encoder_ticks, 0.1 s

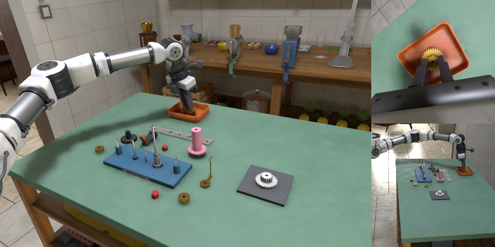R joints -21 101 91 68 84 79 -17, 904 -170 45, 22 -12 -97, -50 -87 -1, 23. Torso joints 567. Base. Camera 51 -495 458, 82 33 -47, 34 -94 -6
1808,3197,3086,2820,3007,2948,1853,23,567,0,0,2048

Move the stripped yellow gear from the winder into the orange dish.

1806,3187,3093,2826,3014,2937,1849,0,567,0,0,2048
